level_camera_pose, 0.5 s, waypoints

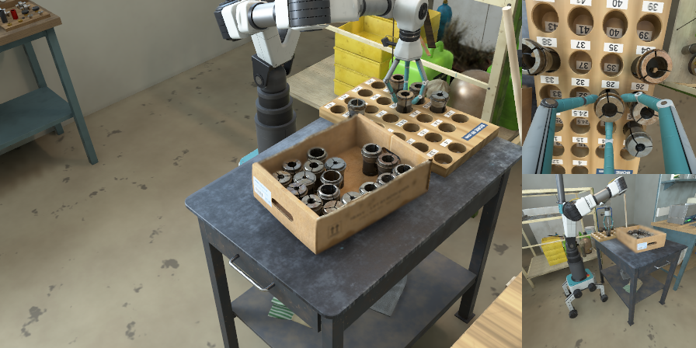R 384 916 1492, 2 100 0, 96 -2 28, 49, tips 0 -30 198, 27 16 199, -27 16 199. Base. Camera 1771, -5 62 78, 100 8 0
R596729623502600500596498528049t500500500i500500500m500500500 B500500500

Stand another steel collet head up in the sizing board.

R595719623502600499596499528055t500496500i503502500m496502500
